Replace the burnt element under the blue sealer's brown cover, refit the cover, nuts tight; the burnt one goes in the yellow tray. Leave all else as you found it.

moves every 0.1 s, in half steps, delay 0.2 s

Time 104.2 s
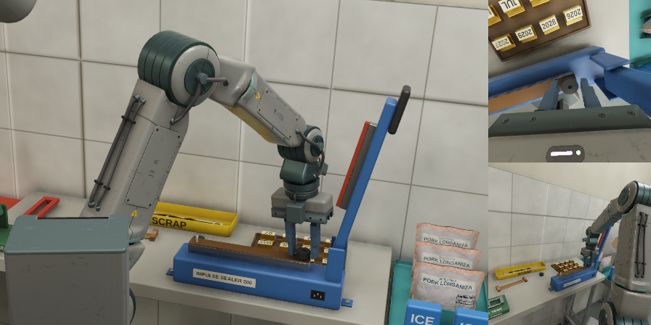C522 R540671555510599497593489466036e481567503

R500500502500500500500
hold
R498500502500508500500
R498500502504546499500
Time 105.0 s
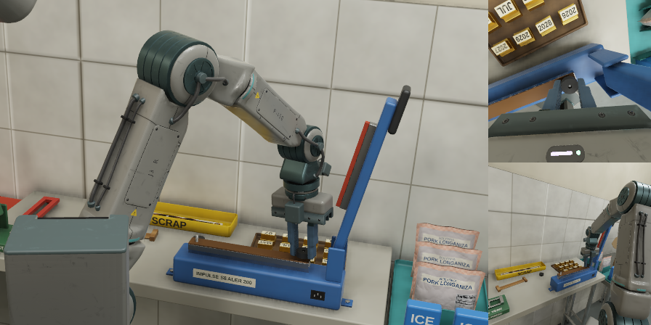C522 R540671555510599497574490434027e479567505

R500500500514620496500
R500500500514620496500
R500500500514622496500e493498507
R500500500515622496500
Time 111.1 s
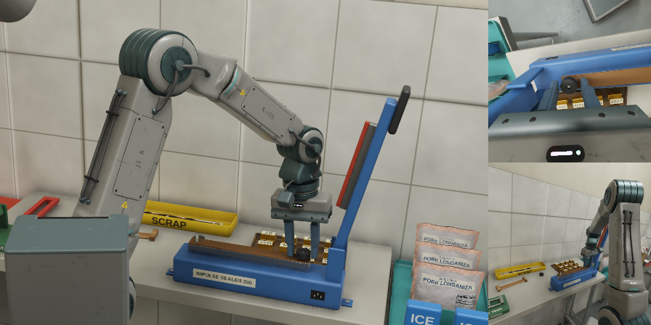C522 R540672555510599497405511528036e473567513

R500500500488382504500
R500500500488382504500
R500500500488382504500
R500498500488382504500
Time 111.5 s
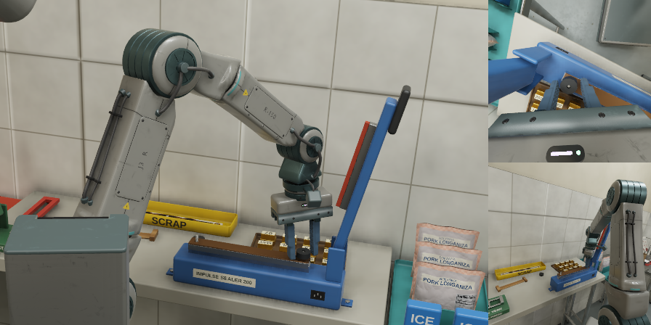C522 R540672555510599497412507453036e475567510

R500500500488380504500
R500500500488380504500e515498481
R500500500488382504500
R500500500488382502500
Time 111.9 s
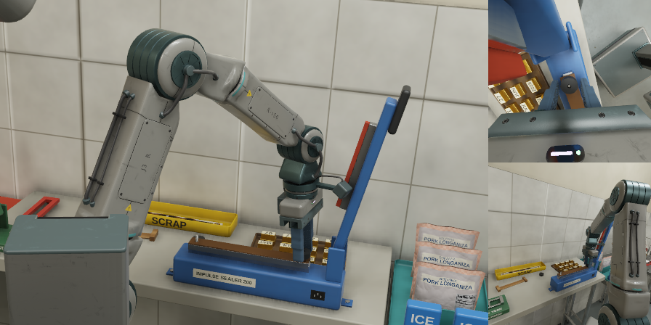C522 R540672555510599497474500403036e477567508

R500500500488382502500
R500500500488382504500
R500500500486382504500
R500500500486382504500
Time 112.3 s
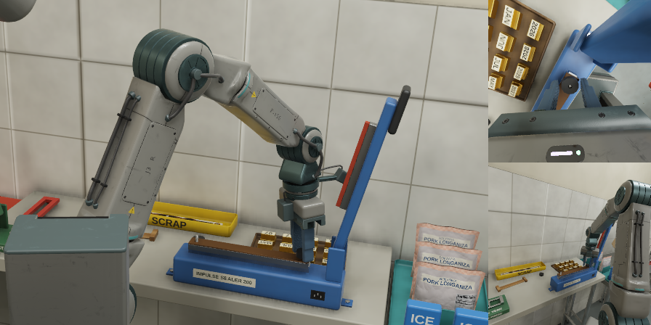C522 R540672555510599498553492416036e479567505

R500500500488382502500
R500500500488382504500
R500500500488384504500e516502483
R500500500490404504500
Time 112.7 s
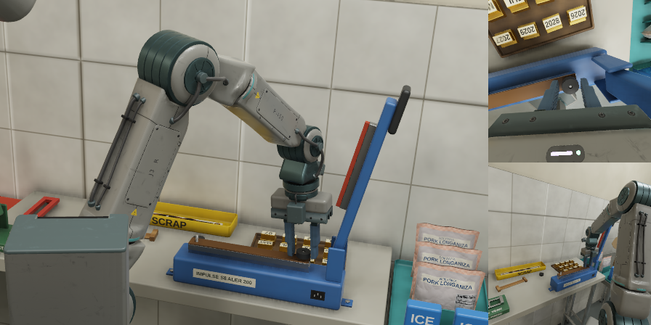C522 R540672555510599498598489482036e482567503

R500500498492430501464
R500500500496460501500
R500500502498484500500
R498500500
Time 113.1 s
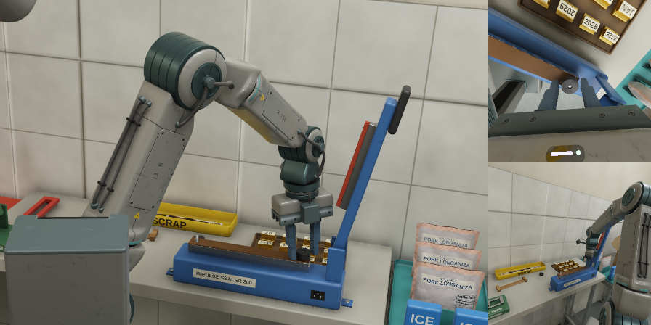C522 R541672555510599497590492542027e484567501

R498500500500508500500
R498500500504546499500
R498500500510590496500
R498500500514614496500
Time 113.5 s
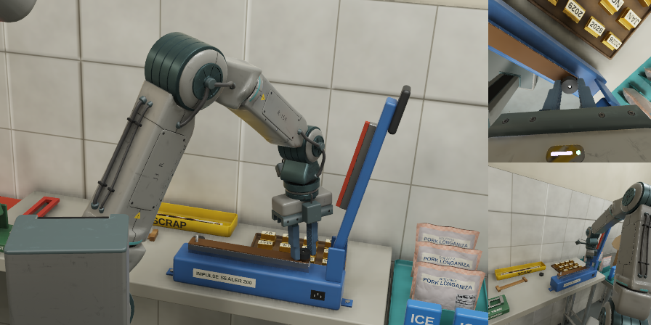C522 R540672555510599497591492541026e484567501

R498500500513620494500
R498500500513620494500
R500500500513620494500
R500500500513620494500e489498508
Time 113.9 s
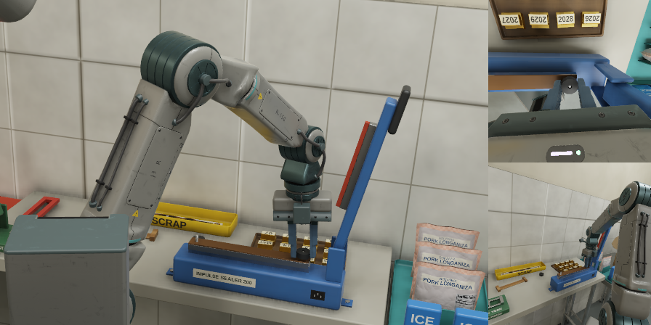C522 R540672555509600497594490467026e481567504

R500500500512622496500
R500500500512620496500
R500500500512618496500
R500500500514618496500
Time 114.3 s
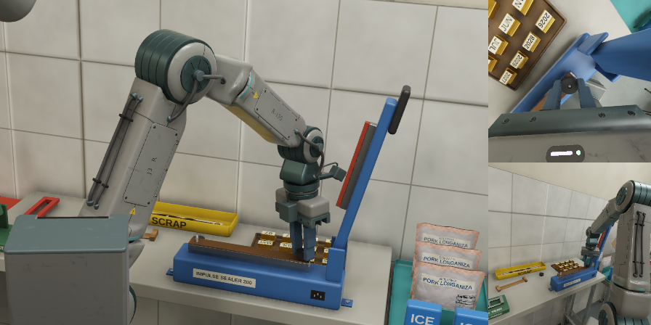C522 R540672555510599497538494408026e479567506

R500500500514620496500
R498500500514620496500
R498500500515618496500
R498498500515618494500
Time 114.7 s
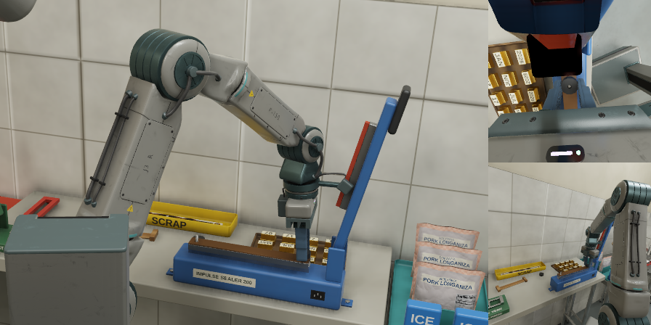C522 R540672555509599496458500409026e476567510

R500498500515618494500e488498502
R500498500515620494500
R500498498515616492500
R500498498513596492500
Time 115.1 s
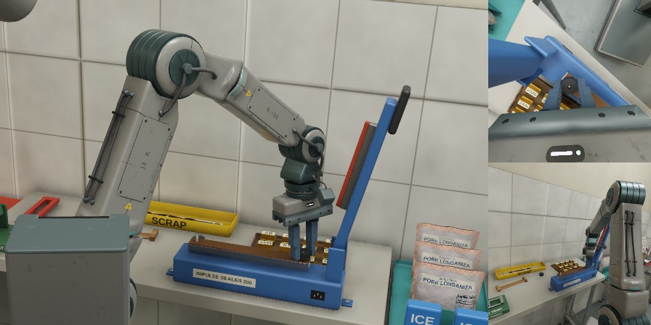C522 R540672555508600496405506468026e475568512

R498498498509572493500
R498498498505540495500
hold
hold
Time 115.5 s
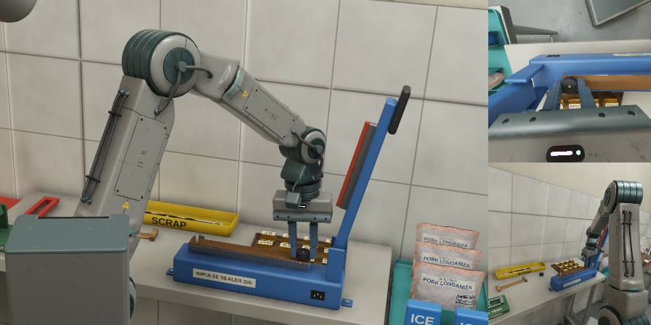C522 R541672555509600498405509529026e473568514

R498498498500500498510
hold
hold
hold
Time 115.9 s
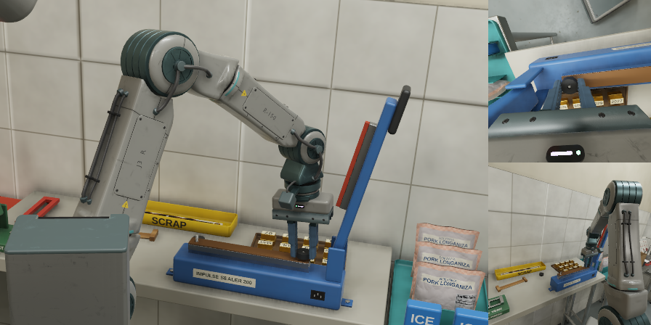C522 R540672555509600497406509532036e473568513

R500500500498492498500
R500500500496454501500
R500500500492412501500
R502500500488388504500
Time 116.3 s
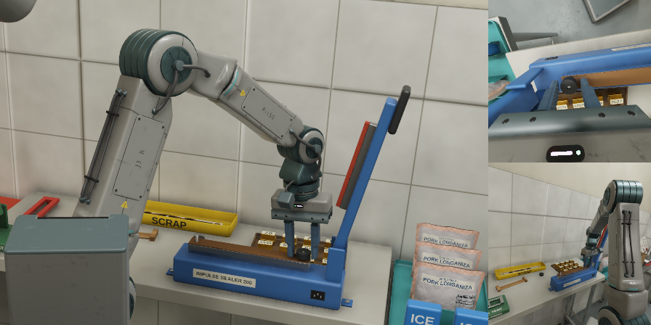C522 R540672555510599497405511528036e473567513

R500500500486382504500
R500500500486382504500
R500500500488382504500e515498481
R500500500488382504500
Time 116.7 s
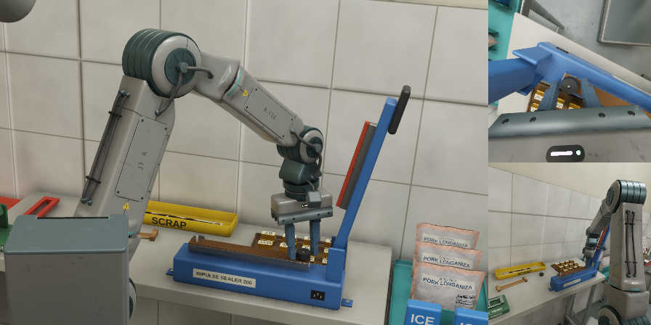C522 R540672555510599497412507453036e475567511

R502500500488382504500
R500500500488382504500
R500498500488380504500
R500498500488380504500
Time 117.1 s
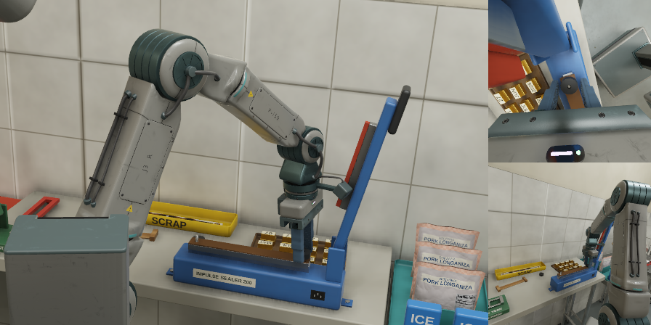C522 R540672555510599497474500403036e478567508

R500500500488382502500
R500500500488382502500
R500500500488382504500
R500500500486382504500e518502483
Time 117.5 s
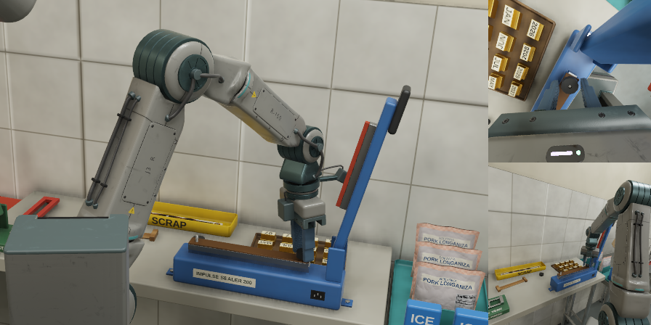C522 R540672555510599498553492416036e479567505

R500502500486382504500
R500500498488382504500
R500500500488386504500
R500500500490404502500
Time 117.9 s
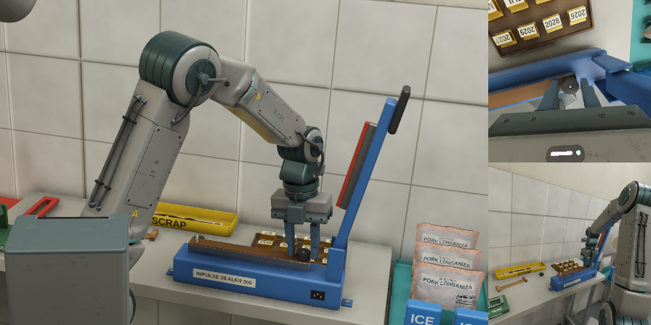C522 R540672555510599497598490482036e482567502

R500500500492428501464
R500500500496460501500
hold
hold
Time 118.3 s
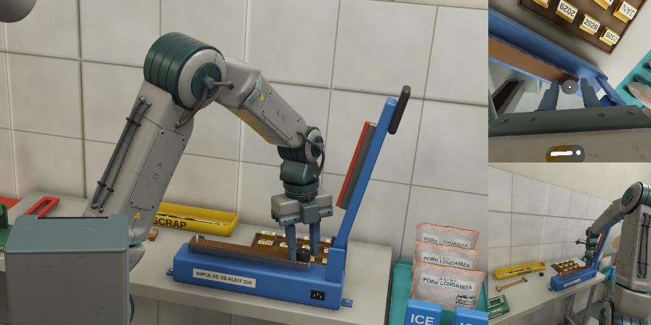C522 R540672555510599497590492542027e484567501

R500500500500508500500
R500500500504546499500
R500500500510588496500
R498500500512614496500
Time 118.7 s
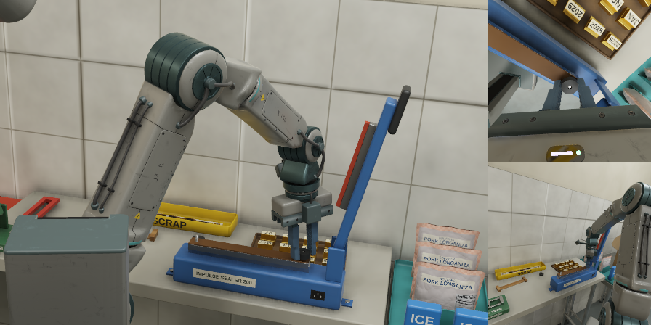C522 R540672555510599497591492541026e484567501

R498500500513618494500
R498500500511618494500
R498500500513618494500
R498500500514618496500e491498507
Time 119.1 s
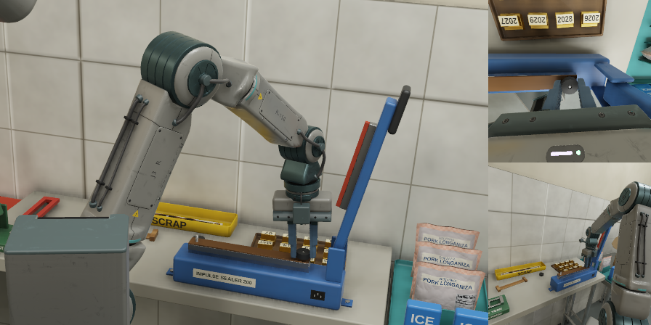C522 R540672555510599497594490466026e481567504

R498500500514618496500
R498500500512618496500
R498500500512620496500
R498500500514620496500
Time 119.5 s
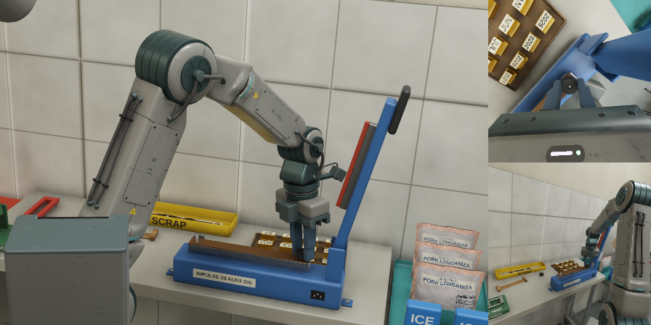C522 R540672555510599497538494408026e479567506

R498500500514618496500
R498500500515618496500
R498500500515618496500
R498498500515618496500e490498504
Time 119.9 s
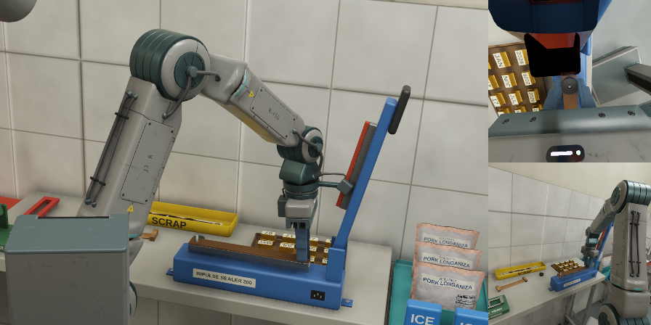C522 R540672555510599496459500409026e476567510

R498498500515618494500
R498498500517620493500
R498498500515616492500
R498498500511596492500
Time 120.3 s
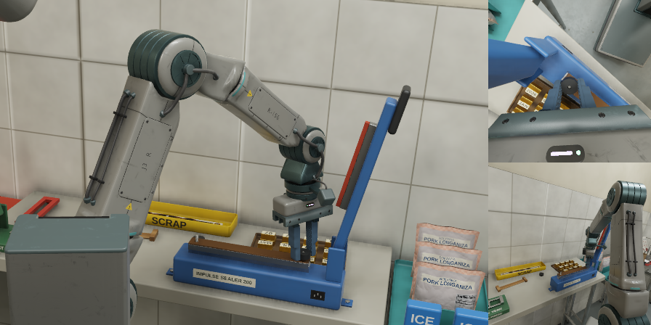C522 R540672555508600496405507468026e475568512

R498498500507572495510
R498498500505540495500
hold
hold
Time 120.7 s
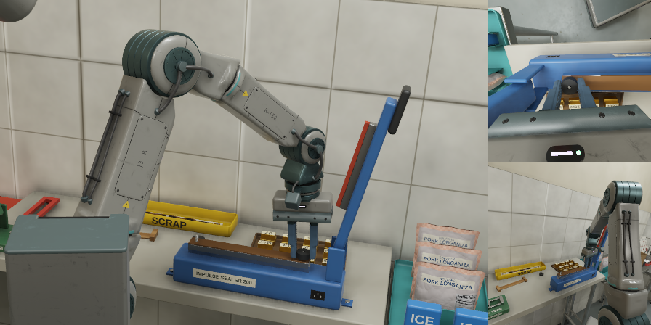C522 R540672555508600497405509529036e473568514

R502500500500492498500
R502500500496454501500
R500500498490412502500
R500500498488388504500
